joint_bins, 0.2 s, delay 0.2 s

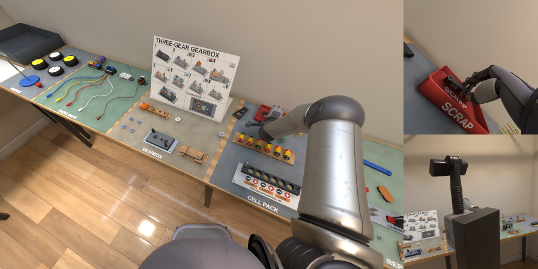R joints 106 23 7 84 17 59 -19, 633 -343 38, 52 -33 -78, 66 -42 62, 8, tips 13 26 104, 21 46 106, 6 47 105, -9 36 47. Torso joints 780. Base. Head 0 56. Camera 123 -2 619, 56 0 -83, 0 -100 0

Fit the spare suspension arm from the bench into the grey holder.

138 129 126 139 129 130 126 87 128 128 128 127 129 128 128 129 128 128 127 130 128 128 128 128 128 128
